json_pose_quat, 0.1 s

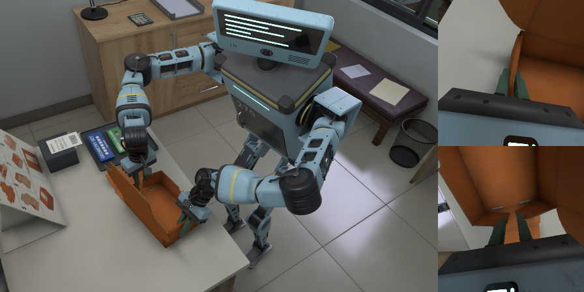R 551 -118 76, -1 -1 -100, 100 0 -1, 25. L 562 113 37, 58 1 -81, 1 -100 -1, 12. Base. Camera 955 610 1081, -52 -48 -71, -73 68 8
{"right": {"position": [0.551, -0.118, 0.076], "rotation": [0.001, -0.709, -0.706, 0.005], "gripper": 0.025}, "left": {"position": [0.562, 0.113, 0.037], "rotation": [0.006, -0.952, -0.003, -0.305], "gripper": 0.012}, "base": [0.000, 0.000, 0.000]}

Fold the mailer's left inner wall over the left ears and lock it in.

{"right": {"position": [0.552, -0.118, 0.063], "rotation": [0.003, -0.708, -0.706, 0.004], "gripper": 0.027}, "left": {"position": [0.564, 0.112, 0.034], "rotation": [0.012, -0.952, -0.003, -0.304], "gripper": 0.000}}
